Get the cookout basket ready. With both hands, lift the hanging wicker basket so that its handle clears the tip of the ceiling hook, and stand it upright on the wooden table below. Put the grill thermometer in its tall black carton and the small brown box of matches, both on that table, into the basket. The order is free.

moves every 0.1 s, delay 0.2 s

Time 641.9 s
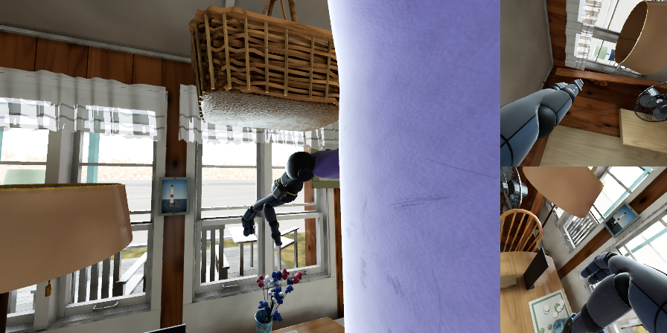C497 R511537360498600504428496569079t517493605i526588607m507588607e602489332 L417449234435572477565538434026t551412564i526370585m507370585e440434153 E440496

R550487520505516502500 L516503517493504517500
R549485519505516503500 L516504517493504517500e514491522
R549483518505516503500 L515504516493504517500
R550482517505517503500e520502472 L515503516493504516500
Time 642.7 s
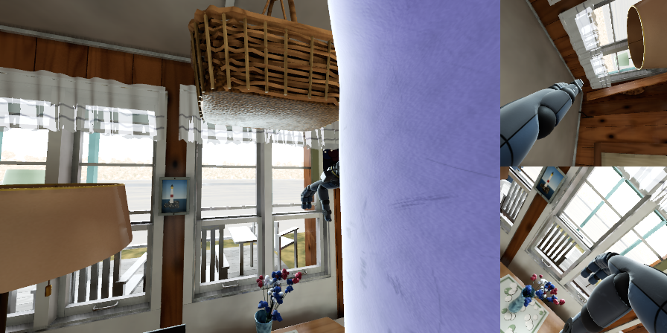C497 R554525379494598520471480593079t517493605i526588607m507588607e625488307 L429451250406525476533547419026t551412564i526370585m507370585e451428172 E440496

R547471507504515506500 L516503517493504517500
R546469504505515507500 L515504517493504517500e515505522
R544465501505515507500 L515503517493504517500e507510521
R543462498504515508500 L515503518493504516500e499514522
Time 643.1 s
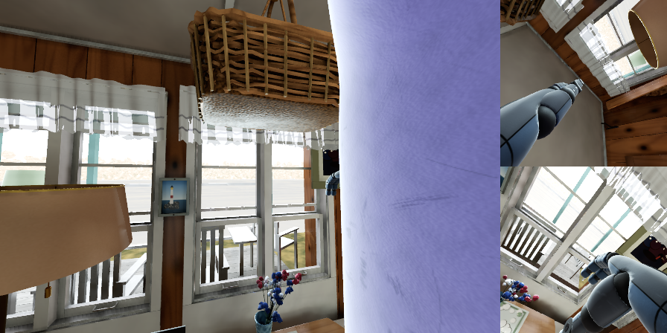C497 R575514384491596527495472596079t517493605i526588607m507588607e631490295 L435453259402497480516545412026t551412564i526370585m507370585e457427183 E440496

R539459495503515508500 L514502518493504516500e495515522
R536458492503515508500e503502490 L514503518493505517500e495515520
R534457490503515509500e500515500 L514503518494505517500e496515519
R532455488503515510500e497522510 L515502519494504517500e496516518
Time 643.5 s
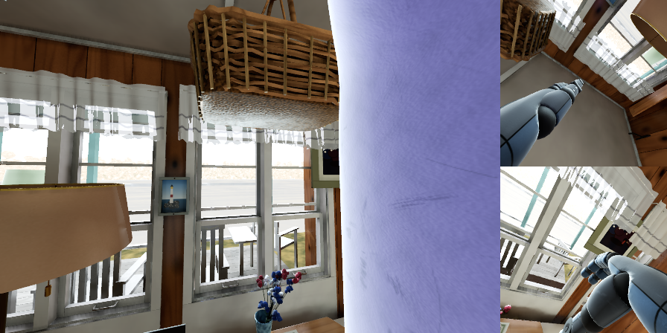C497 R593497384487593535520468593079t517493605i526588607m507588607e633489287 L442453268405471488500537407026t551412564i526370585m507370585e458432192 E440496

R530454487503515510500e494519520 L515502520493504517500e496516516
R529453487502515510500e494505520 L514502520493505517500e495515514
R526451487501514510500e496487515 L514501519494505517500e495514512
R524449486501514510500 L514501518494505517500e495515511
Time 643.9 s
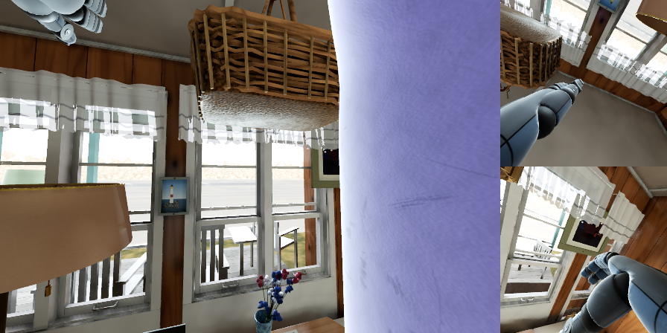C497 R606478380481589542545470584079t517493605i526588607m507588607e632496290 L449454278415447498486526404026t551412564i526370585m507370585e456438200 E440496

R521449486501515511500 L514501519494504518500e495515510
R519447488501515511500e496460504 L515501520494504518500e495515510
R514446490500515511500e493453503 L515500521494505517500e494514508
R509445490500515512500e488451505 L514500520494505517500e493514507
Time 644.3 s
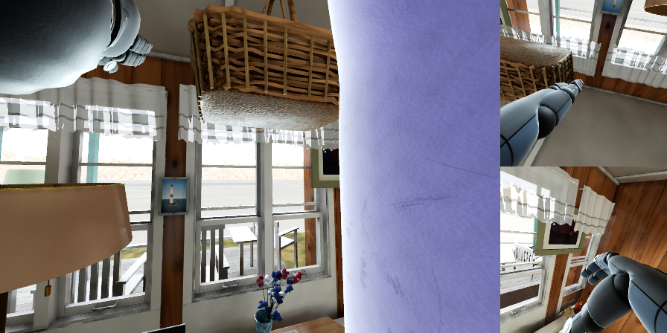C497 R617456375476585547567479572079t517493605i526588607m507588607e630487296 L455454288432427509475512404026t551412564i526370585m507370585e453445205 E440496

R501445492500515512500e483449505 L514500520494504517500e494514506
R493445493499515511500 L514499521494504517500e494514506
R483447495499514511500 L514498522494505518500e495513505
R475450498499513510500 L514498522494505518500e496513505
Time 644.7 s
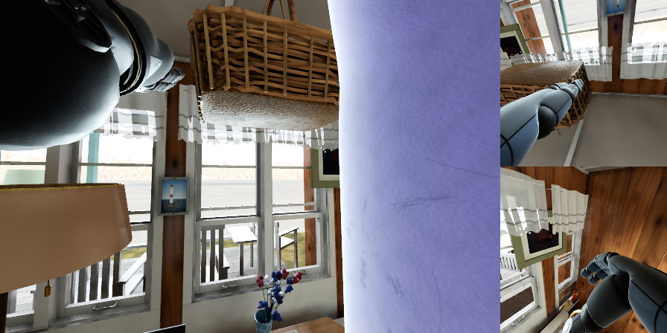C497 R619433372472581551584494555079t517493605i526588607m507588607e625466297 L462454298454414520467495406026t551412564i526370585m507370585e450451208 E440496

R467455500499510507500 L514498522494505517500e496513505
R461460502499506505500 L514496522494504517500e497512506
R456468503500503503500 L515495522495504518500e499511506
R453477504 L515495523495504518500e501511507
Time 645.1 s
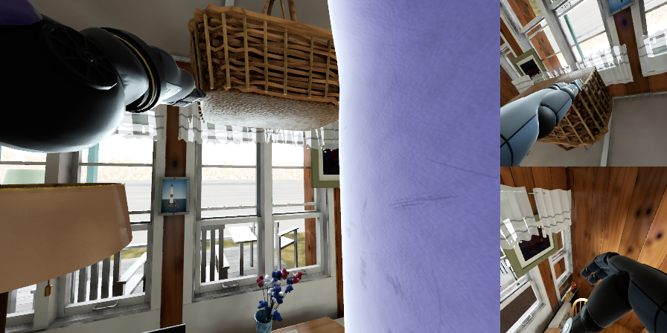C497 R608413372471579554592507539079t517493605i526588607m507588607e610442298 L469454309479407530464478409026t551412564i526370585m507370585e448457210 E440496

R453486504 L515494523495504516500e503512509
R455494504 L515493522496503514500e505513510
R464499503 L513494518497502510500e506512510
R476502502 L510495513498501506500e507509509
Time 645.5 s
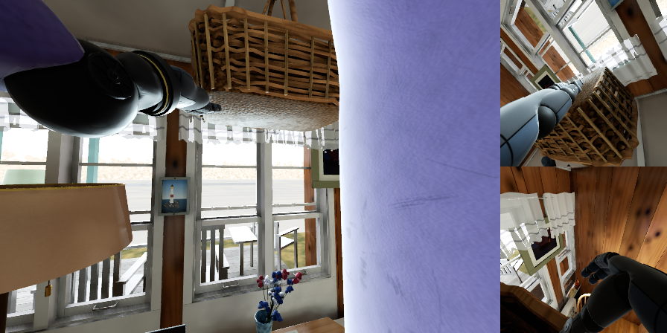C497 R587404375470579554592509538079t517493605i526588607m507588607e595431301 L476452320505407538467463413026t551412564i526370585m507370585e449462213 E440496

R488501499 L507496506e506505506
R497500497 Le503503504
hold
L500498497
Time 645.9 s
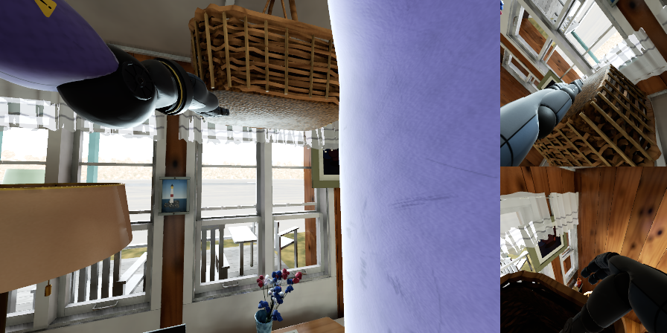C497 R578405376470579554592509538079t517493605i526588607m507588607e591429302 L480451326512409540469458415026t551412564i526370585m507370585e451466216 E440496

hold
hold
hold
R502497497 L501498496
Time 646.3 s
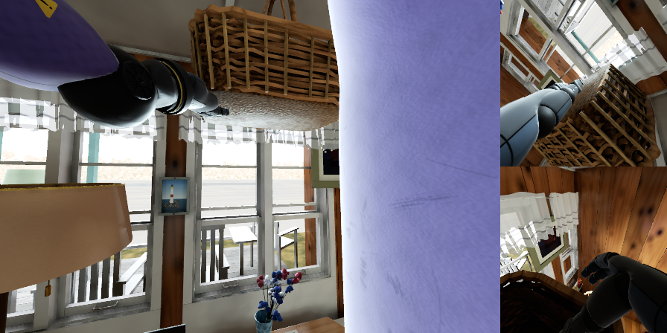C497 R578405376470579554592509538079t517493605i526588607m507588607e591429302 L480450326512409540469458415026t551412564i526370585m507370585e451466217 E440496

R502497496 L502497496
L501497496
hold
hold
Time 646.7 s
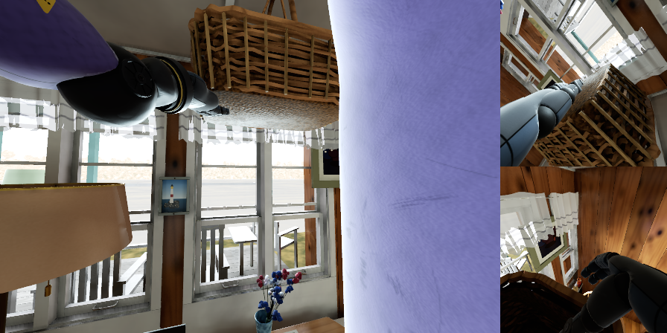C497 R578405376470579554592509538079t517493605i526588607m507588607e590429302 L480450326512409540469458415026t551412564i526370585m507370585e451466216 E440496

R500501499t500505500i500495500m500495500 L501499498
R500505501t500512500i500489500m500489500
R499510504t500511500i500489500m500489500
R498513507t500510500i500489500m500489500
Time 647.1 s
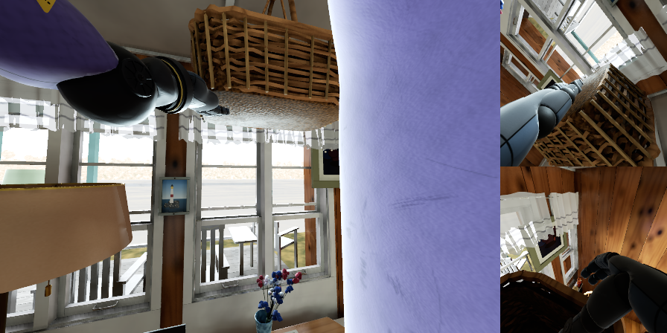C497 R578406376470579554592509538073t517496606i526585607m507585607e591429302 L480450326512409540469458415026t551412564i526370585m507370585e451466216 E440496

R497516508t500506500i500495499m500498499
R496517508t500503500i500497500
R496515508t500510499i500494499m500497499
R496512506t501520497i500486498m500492499
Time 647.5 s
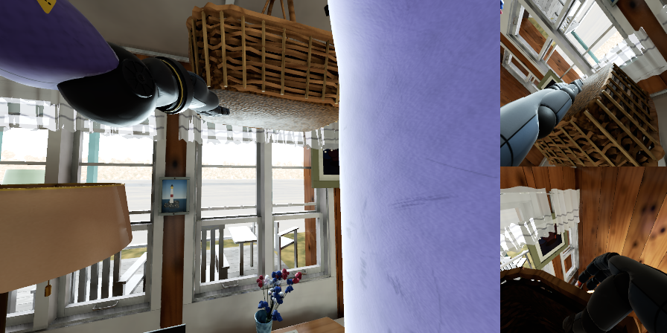C497 R576412380470579554592509538051t517508606i526574607m507574607e594432305 L480450326512409540469458415026t551412564i526370585m507370585e451466216 E440496

R497509503t500504500i500496500m500497500
R499505501t500492501i500502501m500502501
Ri500505501m500505501
Rt500492500
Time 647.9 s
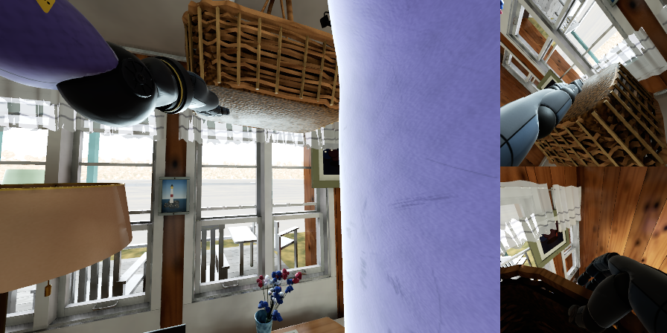C497 R575418384470579554592509538034t517519605i526568606m507568606e596436307 L480450326512409540469458415026t551412564i526370585m507370585e451466216 E440496

hold
hold
hold
hold
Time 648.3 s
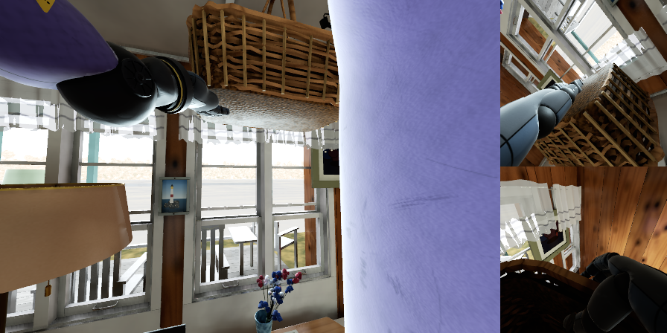C497 R575418384470579554592509538048t517508606i526572607m507572607e597436308 L480450326512409540469458415026t551412564i526370585m507370585e451466216 E440496

R500498497
hold
hold
Rt500506500m500495500
R500499497501499500500
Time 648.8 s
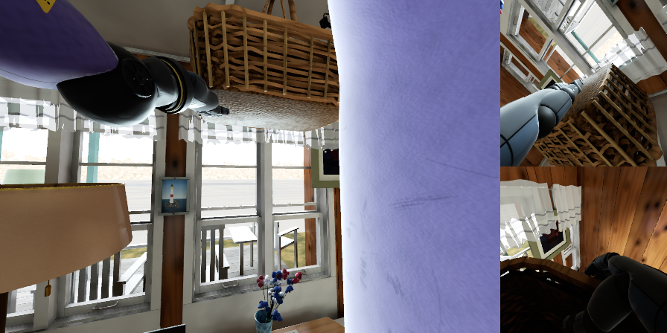C497 R575418384470579554592509538049t517508606i526573607m507573607e596436308 L480450326512409540469458415026t551412564i526370585m507370585e451466216 E440496

Rt500506500m500495500
Rt500504500m500499500
Rt500504500
hold
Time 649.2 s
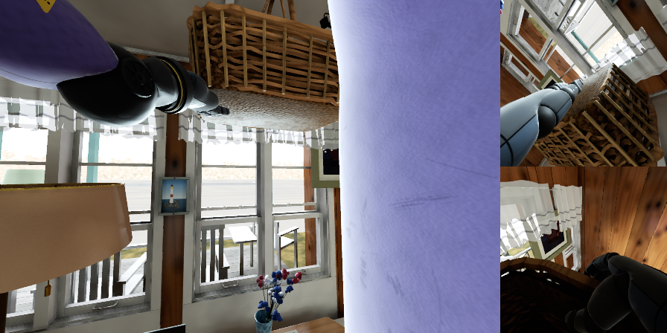C497 R574418384470578554592509538042t517514606i526571607m507571607e597437308 L480450326512409540469458415026t551412564i526370585m507370585e451466216 E440496

Rt500503500
Rt500503500m500499500
Rt500503500
Rt500503500
Rt500503500
Rt500503500
hold
Rt499503500
